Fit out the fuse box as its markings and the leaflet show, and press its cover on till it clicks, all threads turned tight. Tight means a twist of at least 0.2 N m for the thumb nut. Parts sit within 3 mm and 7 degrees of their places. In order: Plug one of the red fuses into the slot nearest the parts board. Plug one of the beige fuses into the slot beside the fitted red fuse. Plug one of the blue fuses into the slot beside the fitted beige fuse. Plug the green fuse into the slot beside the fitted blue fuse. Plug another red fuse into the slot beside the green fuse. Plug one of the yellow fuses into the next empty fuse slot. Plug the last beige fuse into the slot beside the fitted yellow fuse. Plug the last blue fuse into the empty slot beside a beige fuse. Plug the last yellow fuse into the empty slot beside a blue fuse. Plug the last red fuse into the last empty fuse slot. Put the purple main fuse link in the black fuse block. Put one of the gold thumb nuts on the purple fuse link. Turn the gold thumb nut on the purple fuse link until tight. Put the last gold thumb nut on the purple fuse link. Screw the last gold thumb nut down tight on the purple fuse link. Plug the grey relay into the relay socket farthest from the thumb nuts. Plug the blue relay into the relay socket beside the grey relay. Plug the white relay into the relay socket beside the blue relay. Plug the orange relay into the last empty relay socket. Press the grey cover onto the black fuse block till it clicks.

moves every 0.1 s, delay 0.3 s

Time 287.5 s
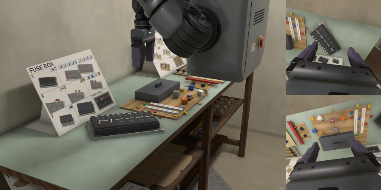C519 R552594701500600500452500412094e617502672 L502586587500600500452500412094e474485524

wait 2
L500501500
R500501500e500497502 Le498497503
Re499495503 Le498495505
Re499494504 Le497494506
Re499494504 Le497494506
Re499492504 Le497492507
Re498491505 Le496492508
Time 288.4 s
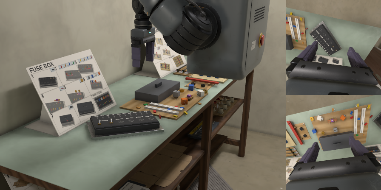C519 R552594701500600500452500412094e616501672 L502586587500600500452500412094e473484525

Re498490505 Le496491509
Re498490506 Le497491509
Re498491505 Le497491509
Re497490505 Le497491509
